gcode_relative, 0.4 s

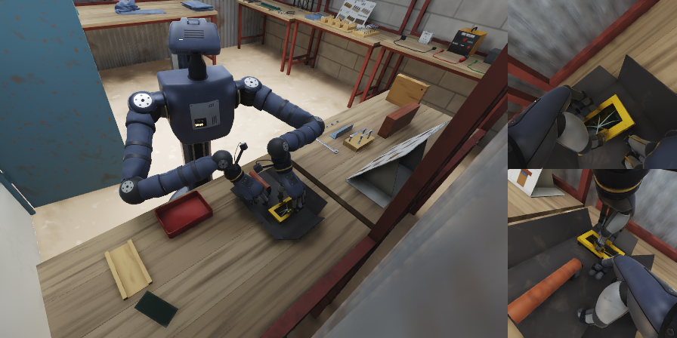R 471 75 19, -12 25 -96, 85 52 3, 63, tips 15 9 124, 24 87 125, 6 87 125, -10 40 66, -22 39 60. L 573 149 46, 1 0 -100, -98 -22 -1, 42, tips 15 -19 124, 21 -76 125, 4 -76 126, -12 -69 122, -27 -72 109. Base. Camera 1007 -265 771, -62 37 -69, 44 89 8

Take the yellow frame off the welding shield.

T1 G91 G1 X0.0 Y0.0 Z0.0 A0.0 B0.0 C0.0 S66.0
T1 M100 (thumb) 0.2 -1.4 0.7
T2 G91 G1 X-0.3 Y1.6 Z31.6 A0.0 B0.0 C0.0 S27.0
